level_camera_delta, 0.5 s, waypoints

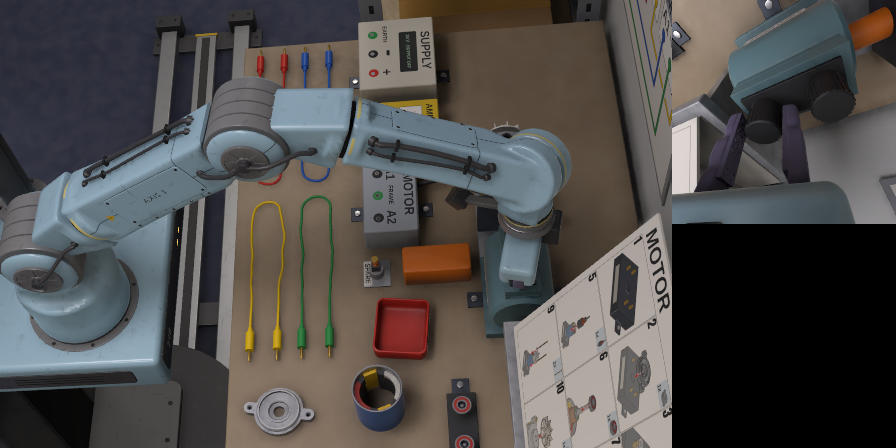R 101 1290 740, 0 100 -1, 23 1 97, 34. Camera 1434, -10 84 53, 99 11 0

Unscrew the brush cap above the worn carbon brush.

R512500487500632499500
